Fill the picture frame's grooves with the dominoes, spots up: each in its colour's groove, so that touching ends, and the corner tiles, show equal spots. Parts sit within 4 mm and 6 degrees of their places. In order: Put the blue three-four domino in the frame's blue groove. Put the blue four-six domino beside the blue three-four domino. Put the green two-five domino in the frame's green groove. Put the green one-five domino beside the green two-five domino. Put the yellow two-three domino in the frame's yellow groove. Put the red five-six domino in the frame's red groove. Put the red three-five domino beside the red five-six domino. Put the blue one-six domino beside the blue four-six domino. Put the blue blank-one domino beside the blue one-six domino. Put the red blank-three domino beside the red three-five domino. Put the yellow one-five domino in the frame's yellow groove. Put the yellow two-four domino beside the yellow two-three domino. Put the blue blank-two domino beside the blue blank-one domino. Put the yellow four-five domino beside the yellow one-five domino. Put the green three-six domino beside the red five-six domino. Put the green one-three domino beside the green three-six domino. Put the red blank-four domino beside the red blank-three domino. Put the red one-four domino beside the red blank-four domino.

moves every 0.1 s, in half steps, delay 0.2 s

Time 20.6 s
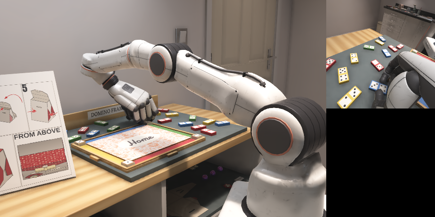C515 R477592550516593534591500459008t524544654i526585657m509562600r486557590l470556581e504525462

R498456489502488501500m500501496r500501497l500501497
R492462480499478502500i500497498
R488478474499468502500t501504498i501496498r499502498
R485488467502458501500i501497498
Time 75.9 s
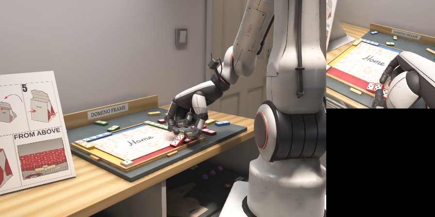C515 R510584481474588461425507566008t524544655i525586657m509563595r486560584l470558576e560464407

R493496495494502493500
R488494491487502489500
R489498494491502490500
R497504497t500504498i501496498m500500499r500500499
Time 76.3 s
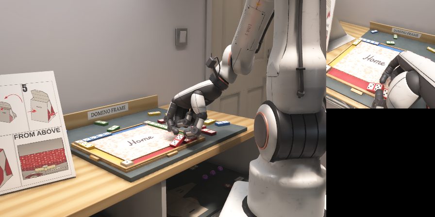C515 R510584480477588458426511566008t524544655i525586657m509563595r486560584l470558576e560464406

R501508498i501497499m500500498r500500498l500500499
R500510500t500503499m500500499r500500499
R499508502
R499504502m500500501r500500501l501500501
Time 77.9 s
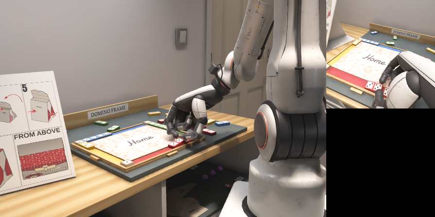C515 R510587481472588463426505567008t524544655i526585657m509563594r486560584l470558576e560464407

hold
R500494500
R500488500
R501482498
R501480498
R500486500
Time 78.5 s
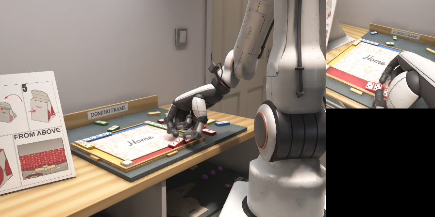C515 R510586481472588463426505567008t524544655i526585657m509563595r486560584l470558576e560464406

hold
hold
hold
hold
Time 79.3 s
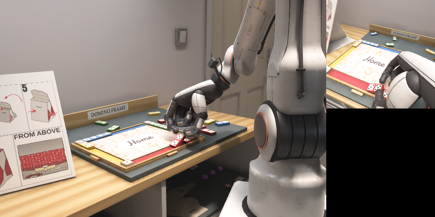C515 R510583480474588461426508567008t524544655i526585657m509563595r486560584l470558576e560464404

R501508498500500500500i500497498m500500498l500500499
R502508501t501503499m500500499
R499506502
R499506502t500503499m500500501l501500501
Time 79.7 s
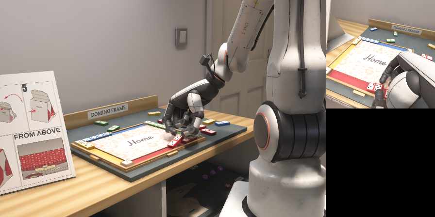C515 R509584480478587457428515567008t525544655i525585657m509563594r486560584l469558576e559464406

R499504502r500500501
R499504502
R502502501505500504500
R503502497510500508500
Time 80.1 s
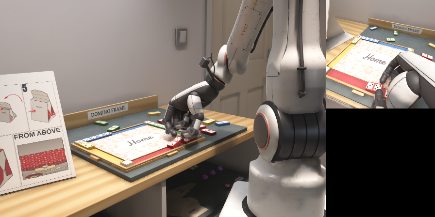C515 R509585480478587457428515567008t525544655i525585656m509562594r486559584l470557576e559464407

R506500496510500508500t500504498
R506502496508500507500m500500499r499500499l500500499
R504500500504500506500r499500498
Rt500503499r500500499
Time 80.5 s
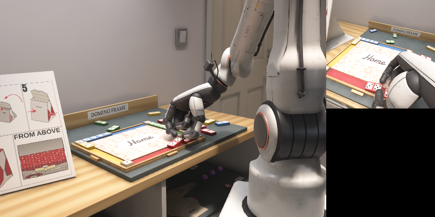C515 R509586480474588461427508568008t525544655i525585656m509562594r486559584l470557576e560464406

Rm500500501l501500500
R501500498500500500500r500500501l501500501
hold
hold
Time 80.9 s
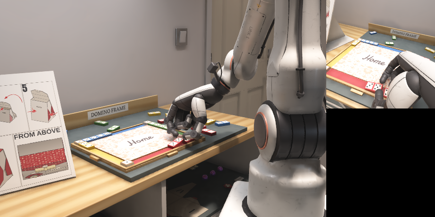C515 R509586480472589463427505568008t525544655i525586656m509562594r486559583l469557576e560464406

R500494500
R500488500
R500482500
R500480500
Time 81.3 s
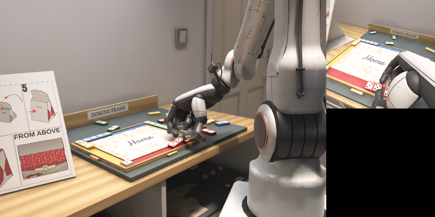C515 R509586480472589463427505568008t525544655i525586656m509562595r486559584l469557576e560464405

R500486500
hold
hold
hold
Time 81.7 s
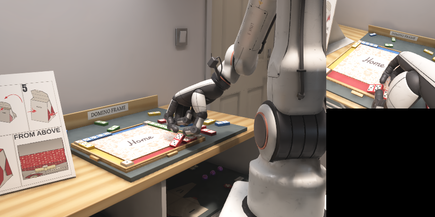C515 R510582480472589463427505568008t524544655i525586656m509562595r486559584l469557576e560463403

R494500498492502493500
R489500496486504486500
R491502497490502488500t500504498
R498506499m500500499r500500499l500500499
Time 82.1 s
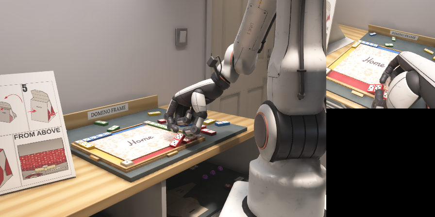C515 R509582480473588461428508569008t524544655i525586656m509562595r486559584l469557576e560463403

R500508500
R500510500
R500508500i500497499l501500500
R499504502m500500501r500500501l501500501
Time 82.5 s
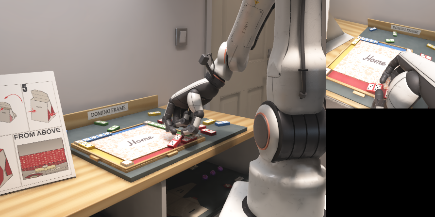C515 R508584480478588457429515569008t524544655i525586656m509562594r486559584l469557576e559464404

R499502502
R499504502502500501500
R502504501505500504500
R504502500508500507500
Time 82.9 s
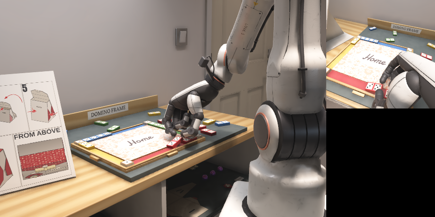C515 R508585480478588457429515569008t524545654i525586657m509562594r486559584l469557576e559464406

R506500496509500510500
R506500496509500510500i501496498m500500499r500500499l500500499
R505500498506500507500t500504499i501495498m500501498r500501498l500501498
Rt500503499i501497499
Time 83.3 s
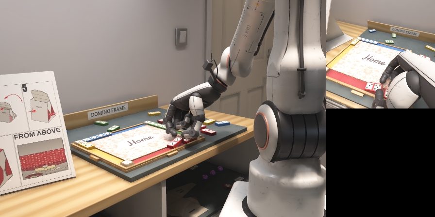C515 R509586480473588462428508569008t524545654i525586657m509562595r486559584l469557576e560464405

R502500501m500500501l501500500
Rr500499501
R500500500l501499501
hold
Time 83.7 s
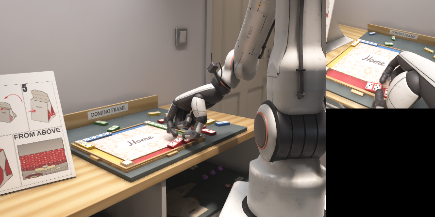C515 R509586480471589464428504569008t524545655i526586657m509563593r486560583l469558575e560464404

hold
hold
R500494500
R500488500
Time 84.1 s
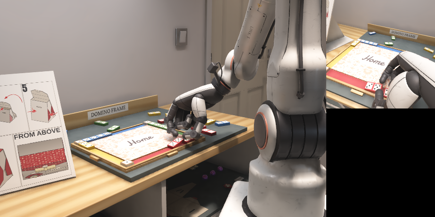C515 R509586480471589464428504569008t524545655i526586657m509563594r486559584l470557576e560464404

R500482500
R501480498
R501486498
hold
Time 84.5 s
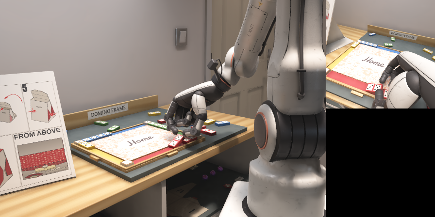C515 R509583480471589464428504569008t524545655i526586657m509563594r486559584l470557576e560463403

hold
hold
hold
hold
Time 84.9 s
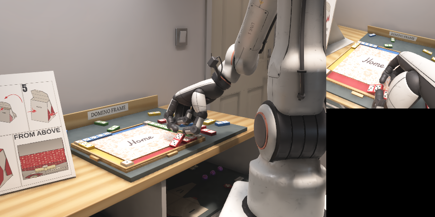C515 R509582480471589464428504569008t524545655i526586657m509563594r486559584l470557576e560463401

R498500499
hold
hold
hold
R501504498500502500500
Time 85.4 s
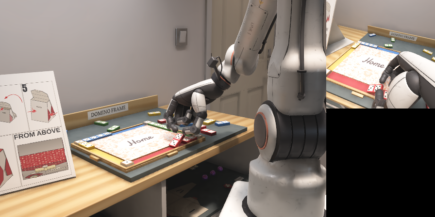C515 R509582480471589464428505569008t524545655i526586657m509563594r486559584l470557576e560463402

R503508499500504500500
R503510499500504500500
R502512501
R501512503
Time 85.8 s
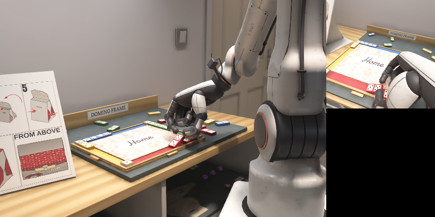C515 R510583480470589464429505570008t524545655i526586657m509563594r486559584l470557576e560463402

R503512503t500502500i500497499
R503512503t500501501i500499501m500499511r500498510l500498509
R504512501t500504501i500496501
R502510501t500504501i500496501
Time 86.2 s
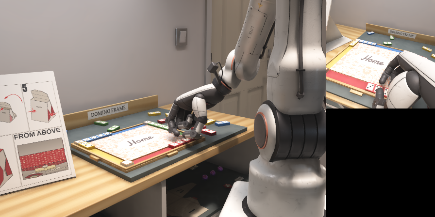C515 R510586481470589464429505571003t524548654i526582656m509563595r486559584l470557576e560464404

R502508501t500505500i500495500
R502506501t500504500i501495500
Rt500504500i501495500
R500500500t500504500
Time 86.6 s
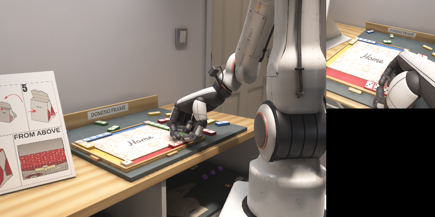C515 R510588481470589464429505571000t524553655i526578657m509561605r486557594l469555585e560464406

R500496500t500496500i499508499
R500488500t500488500i498515500
R506480507500502500500t500483501i498514499
R519474524503504499500t499488501i498511500
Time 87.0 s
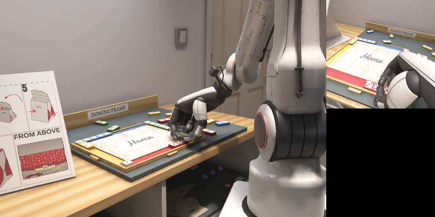C515 R511588481470589464430505571000t525553655i526579656m509562605r486557594l469555585e560464406

R535474545506508496500t500495500
R553482569509514493500
R570492588510518491500
R580498600510520489500
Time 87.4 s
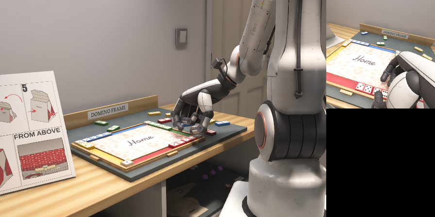C515 R516583489470590469433504574017t524539655i524593657m509562605r486557594l469555585e560464405

R581498603511520487500
R581498605512520485500
R580500602512520485500
R578504601512522485500
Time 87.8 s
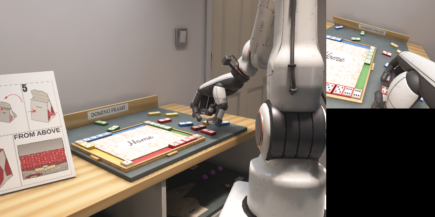C515 R533583511473594480445503584016t525540655i524593657m509562605r486557594l469555585e562465413

R572510593511520487500
R555520571510516489500
R538526548508510490500
R517524523507506494500
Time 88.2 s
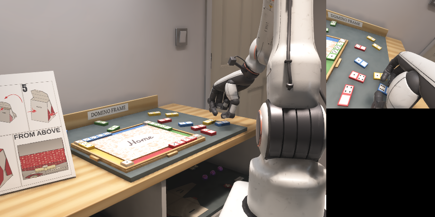C515 R550585533480597489458501591016t525540655i524593657m509562605r486557594l469555585e565467424

R505516508
hold
hold
hold
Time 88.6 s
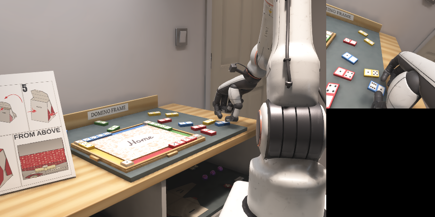C515 R554589538482598492461500592016t525540655i524593657m509562605r486557594l469555585e566469430

hold
hold
hold
R497498497
hold
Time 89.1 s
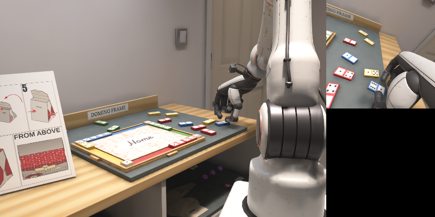C515 R554589538482598493461500592016t525540655i524593657m509562605r486557594l469555585e566469430

R498498499
hold
Rt500506500i500498500
R499508497498500499500t500509500i501495500
R499516497497500501500
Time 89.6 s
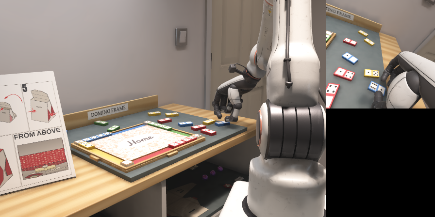C515 R553589538482598493461500592016t525540655i524593657m509562605r486557594l469555585e566469430

R498514499t500503500i501495500
R500506500i501495500
Ri500495500
Rt499500501i499500500
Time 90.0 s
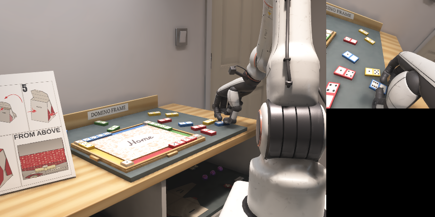C515 R553591538482598492461501592005t525548654i525588657m509562605r486557594l469555585e567470431

Rt499502500
Rt499503500i500501499
Rt499502501
R499502497t500502501
R499492497t500502501
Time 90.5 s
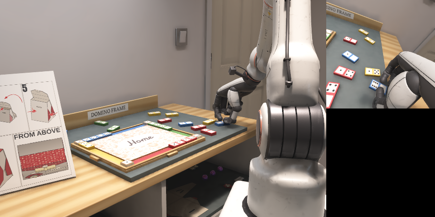C515 R553591538482598492461501592002t525551653i525587657m509562605r486557594l469555585e567470431

R497480497501500498500
R479462492501498498500t500502500
R457452488500494500500t500503500
R426458481498490499500
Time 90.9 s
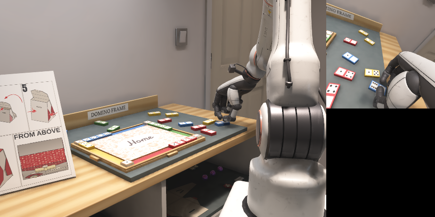C515 R553589538483598492461501592000t525553654i525587656m509562605r486557594l469555585e566469430

R399474473496488499500t500502500
R378488467496486499500t500502500
R374494466496486499500t500502500
R370498465496486499500t500502500
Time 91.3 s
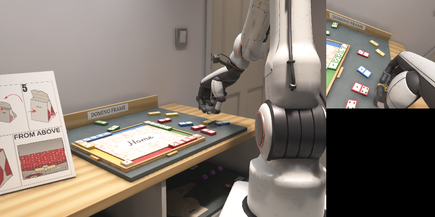C515 R535581533485598489454503589000t525556654i525587656m509562605r486557594l469555585e562467424

R368498464497484501500t500503500
R366500463497484501500t500498500
R368500464496486500500t500500499i500497499m500500499r500500499l501501499
R368498464496486500500t499502500i500496500m499500500r499500500l501500500
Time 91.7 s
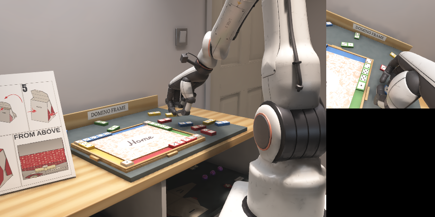C515 R507581525488598485444506583000t525558654i525587656m509562605r486557594l469555585e556466421

R371498467497484501500t500503500i501496500
R372500465497484501500i501496501m500500501r500500501
R376500467498486499500i500495500
R397508473498488499500i500495500
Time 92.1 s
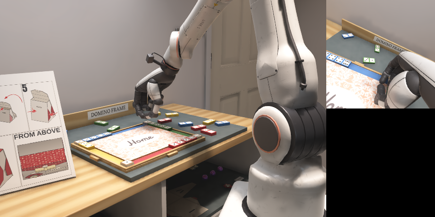C515 R478581517492598481435509576000t524560654i526584657m508561605r485557594l470555585e549468424

R425518479499492502500i500495500
R459520489499496504500i501495500
R482516496i501494499
R498510499t500501499i500498498r500500499
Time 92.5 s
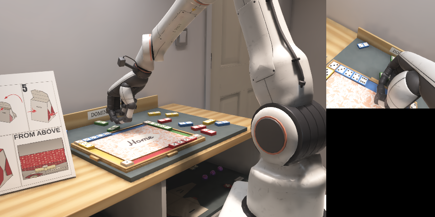C515 R458584511495598479430511570000t525560654i526579657m509561605r486557594l470555585e541471428

R501504498t500503499i500498498m500500497r500501497l500501497
Rm500500496r500500496l501500496
Rm500499495r500500496l501500496
Rm500500496r500500496l500501497
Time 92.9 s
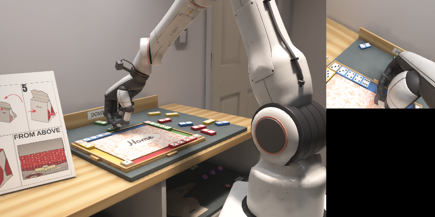C515 R457586511494598479429511570000t525560654i526577657m509562604r486557592l470556583e539472430

Rm500500496
R503498499m500501497r499501497l500501498
R504498500t500502499
Rt500501499r500501499
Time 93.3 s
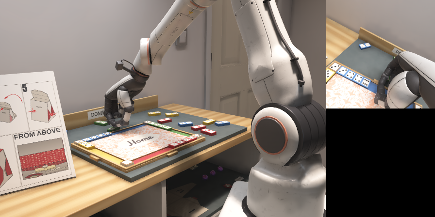C515 R457586511494598479429511570000t524560654i526577657m509562598r486557588l470557579e539472430

hold
Ri500499499
Rm500500499
R502494501503500499500t500501499
R506490507510500497500t500494500i500504500m500500503r500500502l501499502
R508480512514498497500t500486501i499511500m499500507r500500503l500500502
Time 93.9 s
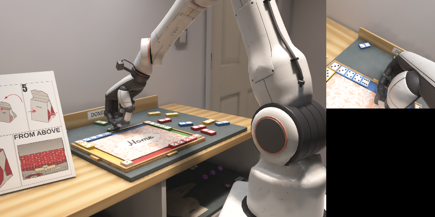C515 R458586512494598479430511570000t524560654i526578656m509562597r486558586l470557578e540472430

R510462519521498495500t500483503i498513500m499500508l500500502
R511456521524498492500t500488501m500499505r499500503l500500502
R509468516520500492500m500500502r499500503l500500502
R507486509512500496500t500499499r500500503l500500502
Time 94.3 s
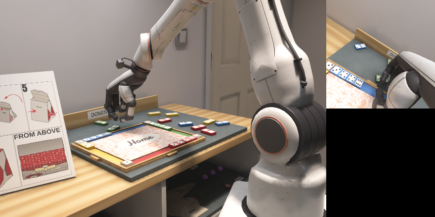C515 R459580516497600492429504570009t524545656i525589656m509562604r486558589l469557580e541470426

R505494504507500498500r500500503l501500502
R502496501r500499502
Rl501499501
Rl500499501
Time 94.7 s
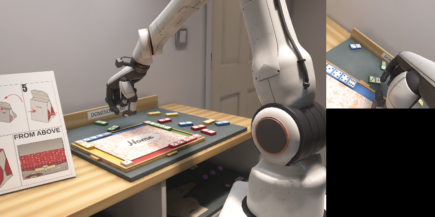C515 R461578518500600500429500571013t524542655i524591656m509562605r486558593l469556583e543469423

R506500500t500497500i500503500
R520498503500502500500
R542498507500506500500
R572498514500508500500
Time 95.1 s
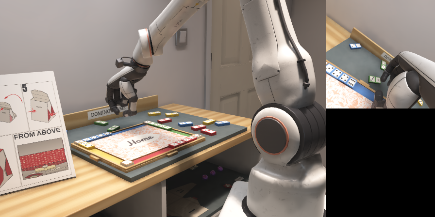C515 R461578519500600500429500571015t524541655i524593656m509562605r486557594l469555584e543469423

R599500520500512500500
R619504523500514500500
R631506525500516500500
R633506526501518498500
